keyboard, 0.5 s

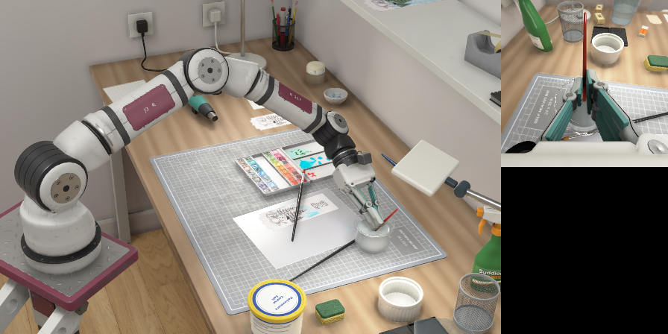R 291 1078 1419, 41 53 -74, -87 0 -49, 5. Camera 1174, 0 55 84, 100 0 0

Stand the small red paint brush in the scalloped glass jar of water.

> a1 f2 z11
